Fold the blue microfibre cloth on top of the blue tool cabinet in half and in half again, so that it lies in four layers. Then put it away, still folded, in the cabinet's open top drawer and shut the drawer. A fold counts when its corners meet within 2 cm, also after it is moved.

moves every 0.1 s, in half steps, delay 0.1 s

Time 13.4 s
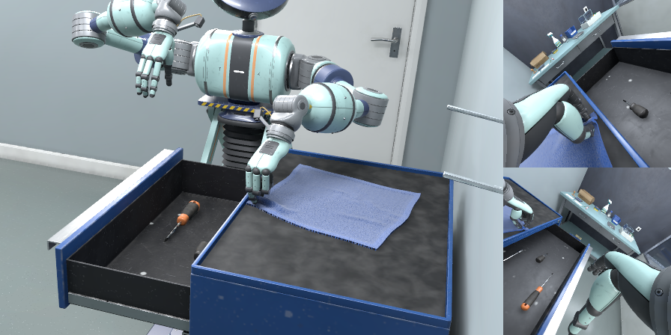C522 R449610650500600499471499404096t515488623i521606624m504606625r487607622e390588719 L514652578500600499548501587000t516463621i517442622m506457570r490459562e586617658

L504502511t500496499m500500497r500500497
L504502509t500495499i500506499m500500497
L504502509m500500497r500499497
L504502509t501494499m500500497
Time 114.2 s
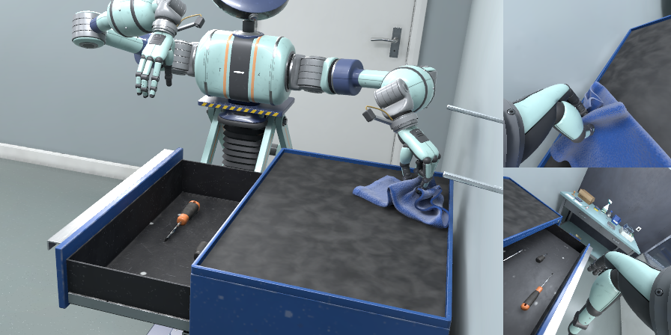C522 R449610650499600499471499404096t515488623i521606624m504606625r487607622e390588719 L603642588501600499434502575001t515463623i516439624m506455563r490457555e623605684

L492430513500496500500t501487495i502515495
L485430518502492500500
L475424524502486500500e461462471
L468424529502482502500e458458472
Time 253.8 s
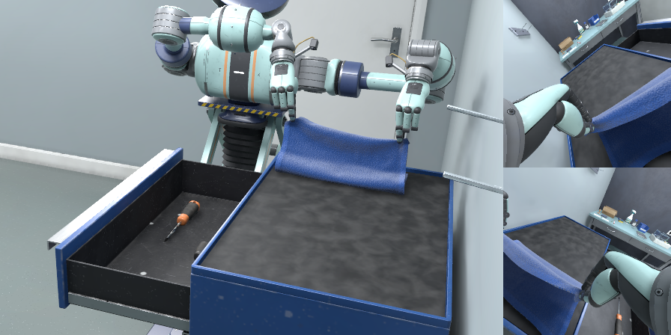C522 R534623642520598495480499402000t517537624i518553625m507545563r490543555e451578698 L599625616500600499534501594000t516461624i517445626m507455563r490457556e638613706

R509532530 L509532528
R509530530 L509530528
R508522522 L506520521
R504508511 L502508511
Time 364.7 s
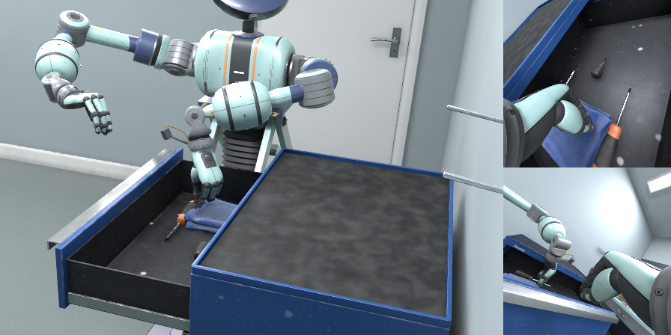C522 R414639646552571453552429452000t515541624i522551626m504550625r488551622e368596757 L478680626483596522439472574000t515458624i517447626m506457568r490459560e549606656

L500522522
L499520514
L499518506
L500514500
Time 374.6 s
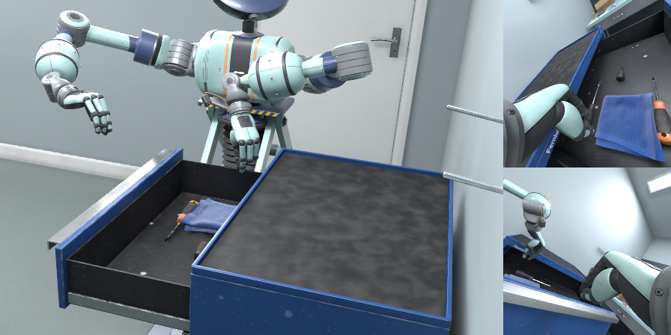C522 R414639646552571453552429452000t515541624i522551626m504550625r488551622e368596757 L503661642501600499465501594010t514470625i517435628m506456571r490459563e572588661

L492538501496522501500t500510499i499490498m500500502
L492538501496522501500
L492538499496522499500e496524491
L492538499496522499500t501499500e493522493
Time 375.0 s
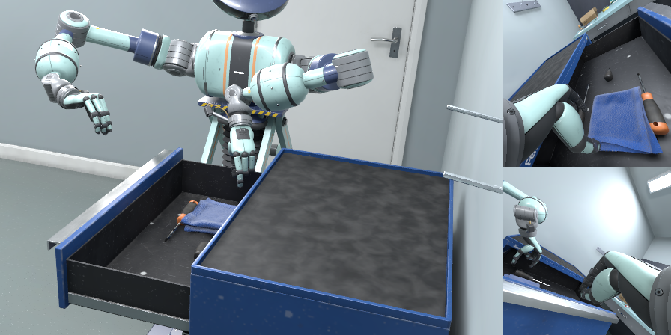C522 R414639646552571453552429452000t515541624i522551626m504550625r488551622e368596757 L501669642501600496481504598041t514492624i515415625m506456574r490460566e573593659

L494534499496520499500i500501500
L498528502496514499500
L498522502498506502500
L500520502
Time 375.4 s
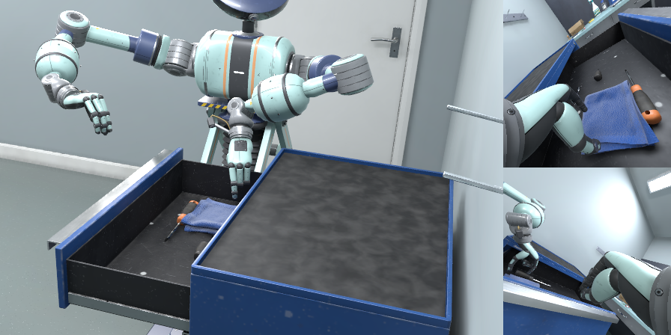C522 R414639646552571453552429452000t515541624i522551626m504550625r488551622e368596757 L500677641501600493495507600040t515491624i515415625m506456574r490460566e573596658

L500520502
L500518502
L500518502
L499518504
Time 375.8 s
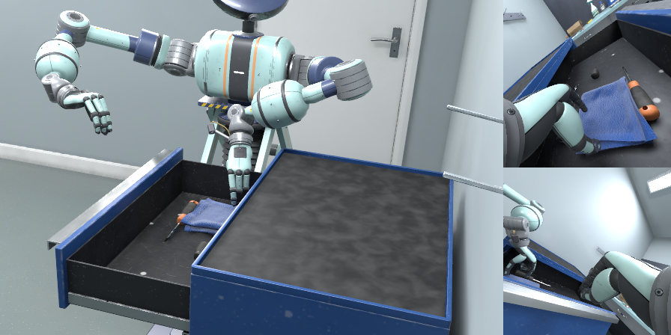C522 R414639646552571453552429452000t515541624i522551626m504550625r488551622e368596757 L500681641500600493495507600040t515491624i515415625m506456574r490460566e572599657

L501518504
L502518502
L502520502
L501516504e491510496
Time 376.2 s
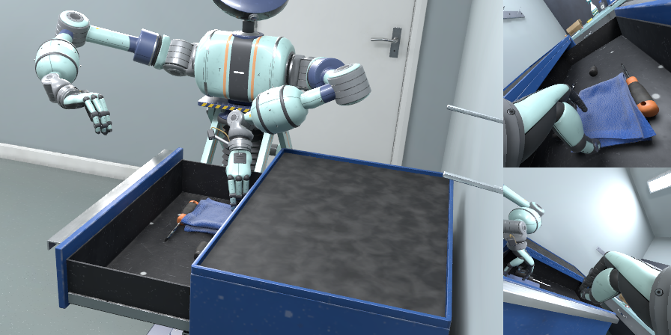C522 R414639646552571453552429452000t515541624i522551626m504550625r488551622e368596757 L500685641500600493495507600040t515491624i515415625m506456574r490460566e571602657

hold
L500498502
hold
hold
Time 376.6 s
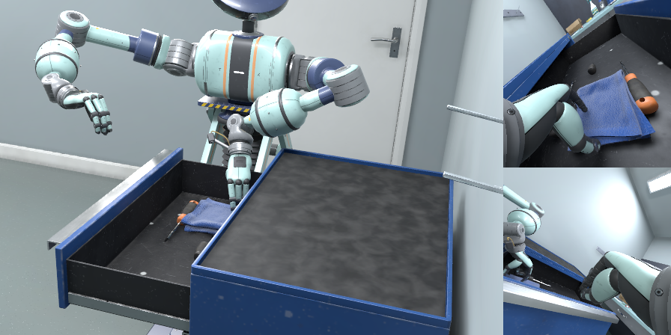C522 R414639646552571453552429452000t515541624i522551626m504550625r488551622e368596757 L500688641500600493495507600040t515491624i515415625m506456574r490460566e570603656

hold
L500500502
L500502502
L501504504
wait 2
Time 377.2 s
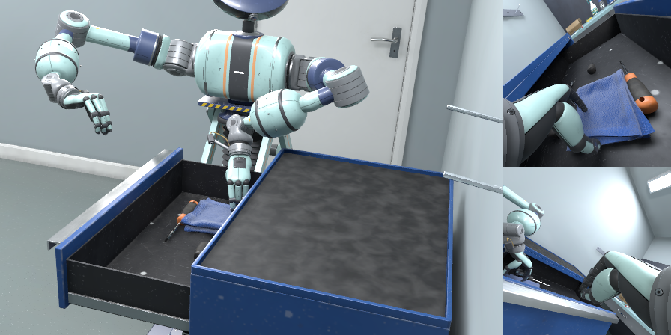C522 R414639646552571453552429452000t515541624i522551626m504550625r488551622e368596757 L500688641500600493495507600040t515491624i515415625m506456574r490460566e570603656

hold
L500500502
L500502502
hold
L502504502
hold
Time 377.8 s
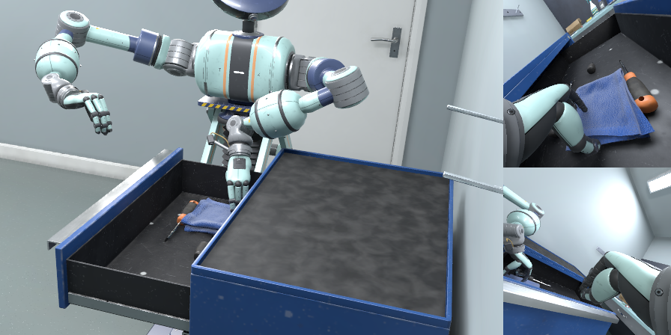C522 R414639646552571453552429452000t515541624i522551626m504550625r488551622e368596757 L500689641500600493495507600040t515491624i515416625m506456574r490460566e570604656

hold
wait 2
L501502504
hold
L502504502
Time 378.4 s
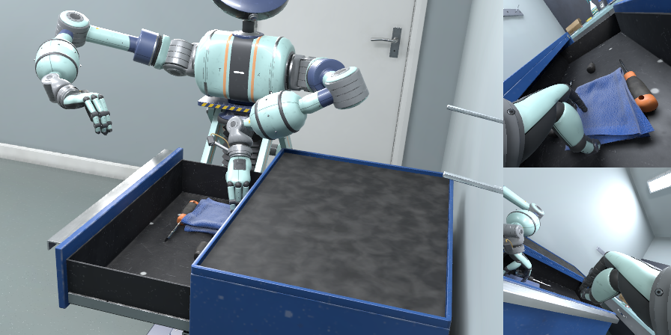C522 R414639646552571453552429452000t515541624i522551626m504550625r488551622e368596757 L500690641500600493495507600040t515491624i515416625m506456574r490460566e570604656

hold
hold
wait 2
L500502502
hold
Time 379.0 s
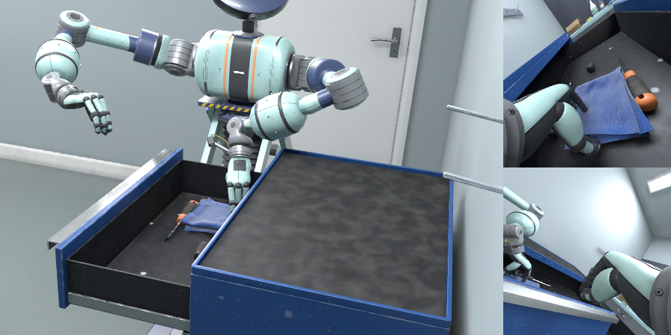C522 R414639646552571453552429452000t515541624i522551626m504550625r488551622e368596757 L500690641500600493495507600040t515491624i515416625m506456574r490460566e570605656

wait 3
L501500504
hold
L502502502
hold
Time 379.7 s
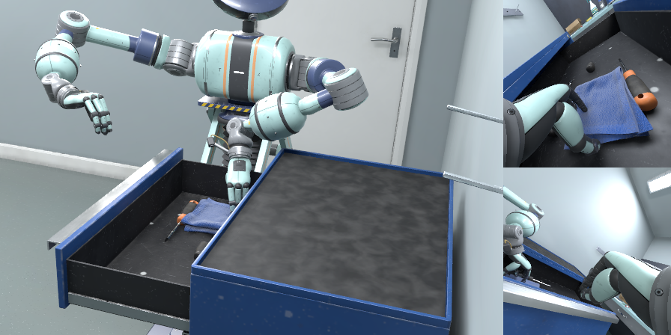C522 R414639646552571453552429452000t515541624i522551626m504550625r488551622e368596757 L500690641500600493495507600040t515491624i515415625m506456574r490460566e570605656

hold
Li499500500
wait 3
L500502502
Li500501500
hold
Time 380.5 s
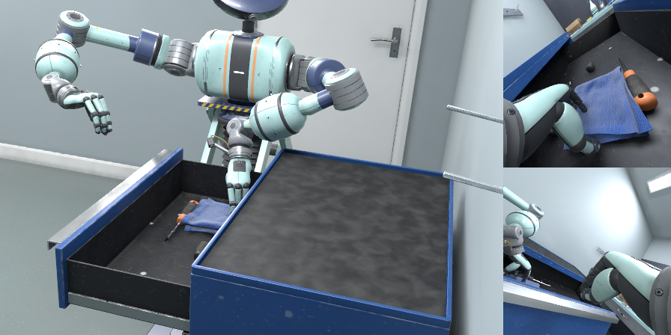C522 R414639646552571453552429452000t515541624i522551626m504550625r488551622e368596757 L500691640500600493495507600040t515491624i514416625m506456574r490460566e570605656

hold
Li501500500
L501502504
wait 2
L502500502
L504500501
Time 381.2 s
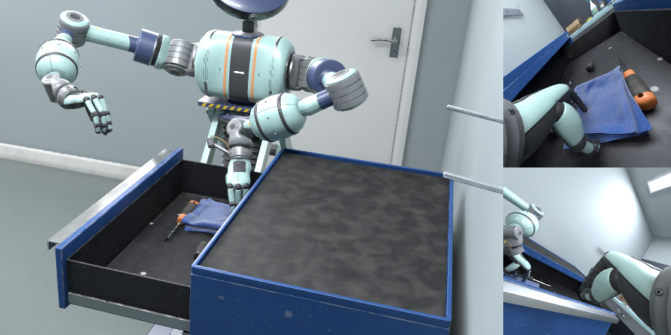C522 R414639646552571453552429452000t515541624i522551626m504550625r488551622e368596757 L500691641500600493495507600040t515491624i515415625m506456574r490460566e570605656

L508502499i501501501
L512502500
L512502500i500500501
L513502498i499500500
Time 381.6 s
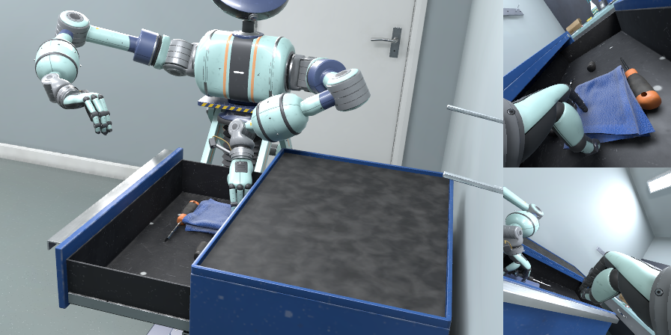C522 R414639646552571453552429452000t515541624i522551626m504550625r488551622e368596757 L501691640500600493495507600040t515491624i516416626m506456574r490460566e572605656

L513502498
Lt500496500i499501499
Lt500491500i500506499m500500498r500500498
Lt500489500i500508500m500500497r500500497
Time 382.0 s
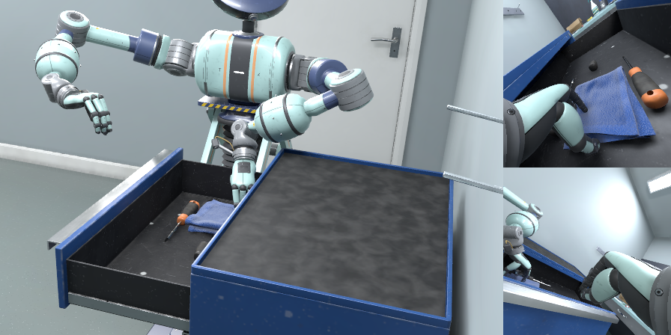C522 R414639646552571453552429452000t515541624i522551626m504550625r488551622e368596757 L503691639500600493495507600038t515489624i515416625m506456574r490460566e573605656

Lt500493500i500507500m500500497
Lt500496500m500500497r500500497
Lm500500497r500500497
Lm500500497r500499498
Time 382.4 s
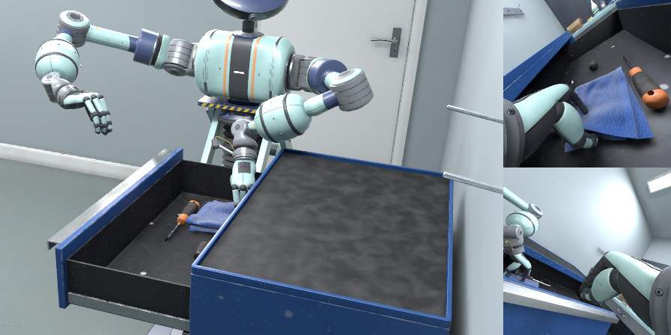C522 R414639646552571453552429452000t515541624i522551626m504550625r488551622e368596757 L503691639500600492495508600027t515481624i515421625m506456570r490460562e573605656

L502496502500500500500t500501500i500502500m500500499
L501488504502500498500t500504500i500499500m500500502r500500502
L501482506t500507500i500497500m500500505r500501504
L499476506502498498500t500508500i500495500m500500505r500501505
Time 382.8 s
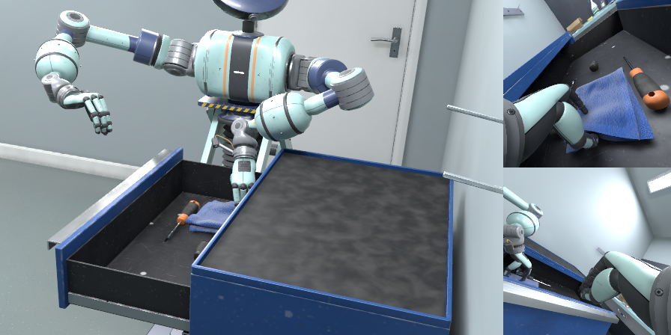C522 R414639646552571453552429452000t515541624i522551626m504550625r488551622e368596757 L503689639501600493495507600029t515483624i515421625m506456570r490459562e573605656

L499466504502494500500
L502446502504486501500
L503430505506480501500e497464508
L505422507506476501500e494458509
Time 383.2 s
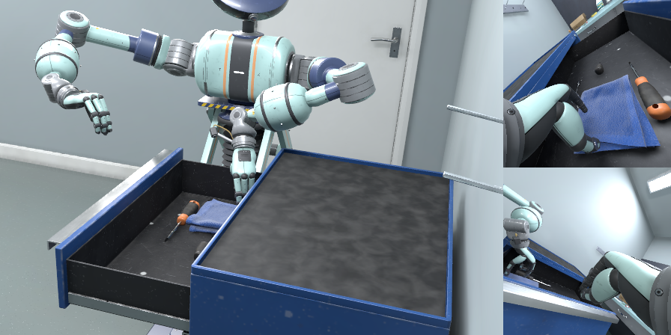C522 R414639646552571453552429452000t515541624i522551626m504550625r488551622e368596757 L503681640501600496488504599038t515489624i515417625m506456574r490460566e574601657

L508418510504474501500e498462510
L514416511504470501500e500466510
L518420511504470501500e500468510
L517430509504474501500e501476508
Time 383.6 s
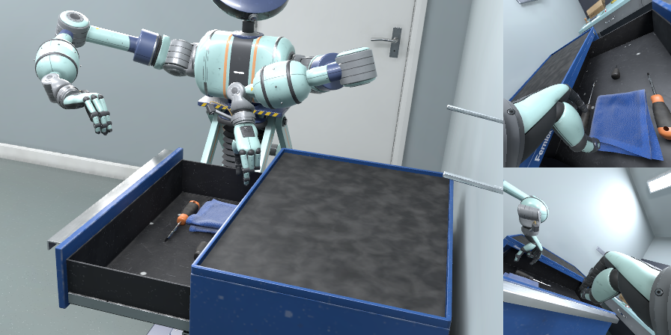C522 R414639646552571453552429452000t515541624i522551626m504550625r488551622e368596757 L505664641500600499468501595038t515490624i515417625m506456574r490460566e575591660

L511454508504482501500e497486506
L505478505
hold
hold
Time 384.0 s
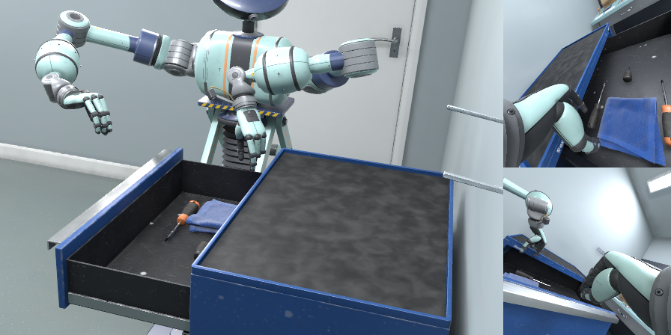C522 R414639646552571453552429452000t515541624i522551626m504550625r488551622e368596757 L507656642500600501458499591038t515490624i515417625m506456574r490460566e576586662

hold
hold
R504522503 L500474500t500499500i500501500
R510548502 L502444498
R512570500 L507418493498502500500
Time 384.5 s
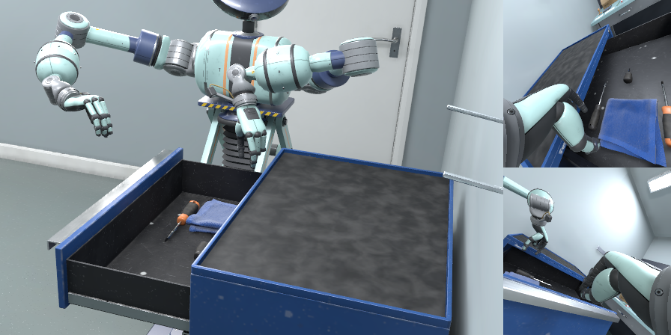C522 R415642646552571453553430452000t515541624i522551626m504550625r488551622e368596756 L507652642500600501459499591038t515489624i515417625m506456574r490460566e577585663

R514578501 L516404489496504499500
R518576499 L534408482496510499500e539476523
R525570496 L551416475494514497500e554484526
R532550493 L564424469492514497500e562496525
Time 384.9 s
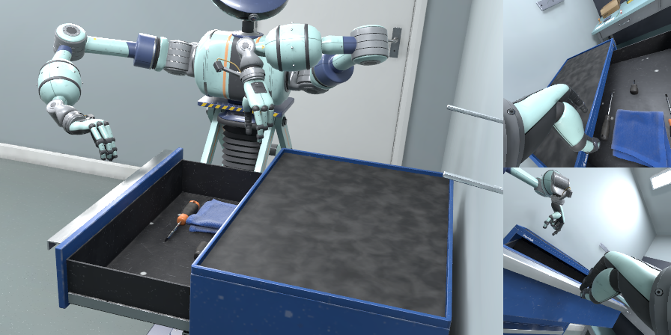C522 R419660644552571453552429452000t515541624i522551626m504550625r488551622e367607750 L514632637501600498465503594037t515489624i515417625m506456574r490460566e587577670

R536532492 L567432467494514499500e561506525
R538516493 L558446472494512499500
R536506494 L542462479496508499500
R523500496 L522480492498504498500
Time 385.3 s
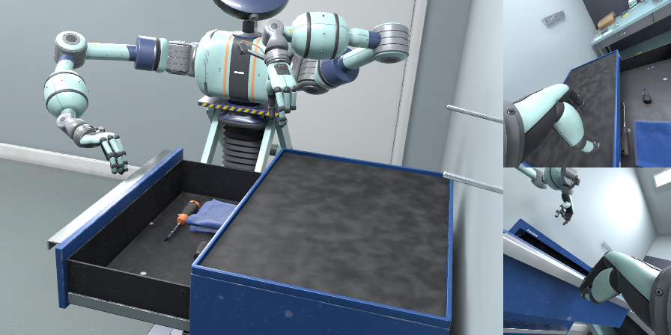C522 R426665642552571453552429452000t515541624i522551626m504550625r488551622e368610746 L526620631501600494473507596037t515489624i515417625m506456574r490460566e600578676

L506492499
L500498502498500500500
hold
L501498504
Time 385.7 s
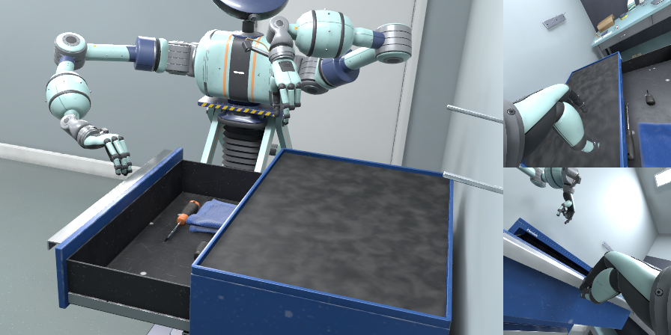C522 R427665642552571453552429452000t515541624i522551626m504550625r488551622e368611745 L527619630502600493474508596037t515489624i515417625m506456574r490460566e601578677

hold
hold
R510498500
R519498495498498500500
R525498494
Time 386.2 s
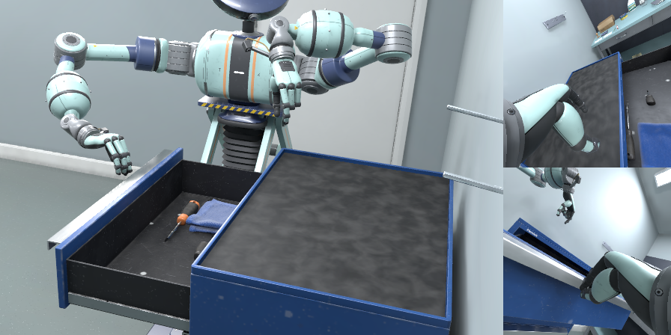C522 R428665642552571452552429452000t515541624i522551626m504550625r488551622e368611745 L527619630502600493474508596037t515489624i515417625m506456574r490460566e601578677

R528500493
R534500492
R542498491i499497499e518504456
R559498486
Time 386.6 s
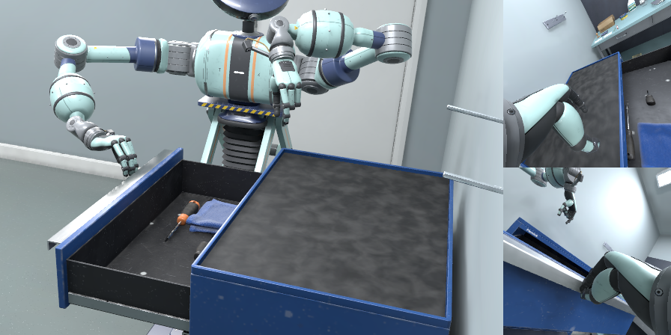C522 R433665640553570452553429453000t514540625i521548624m504549625r488551622e369612742 L527619630502600493474508596037t515489624i515417625m506456574r490460566e601578677

R575500481t501505498i500501500
R583500478
R587500477
R587500477i501502501
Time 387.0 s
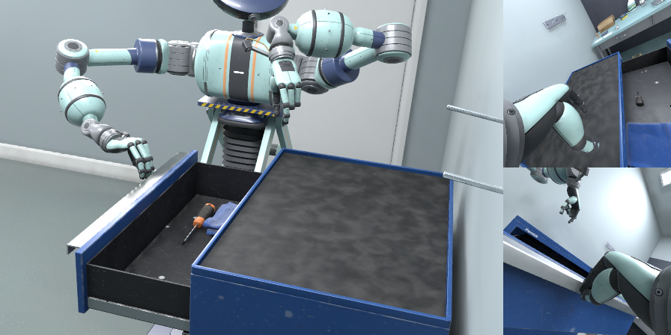C522 R446665636553571452553429453000t513539625i521547624m504549625r488551622e372614735 L527619630502600493474508596037t515489624i515417625m506456574r490460566e601578677

R585500479t501504499
R587500479
R589500479
R589500479500500498500
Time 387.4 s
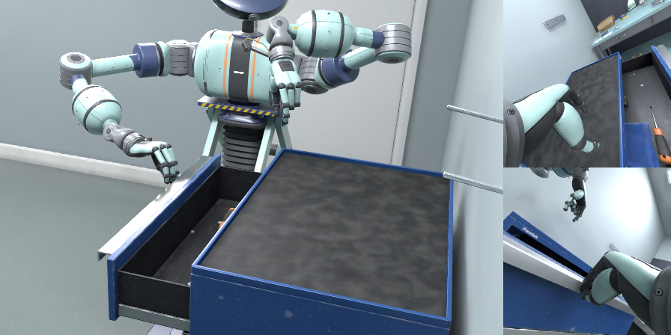C522 R464665630553571452553429453000t514539624i521548624m504549625r488551622e379625725 L527619630502600493474508596037t515489624i515417625m506456574r490460566e601578677

R589502479
R589502481
R587502481500500500500
R580502484t501504498i500503501
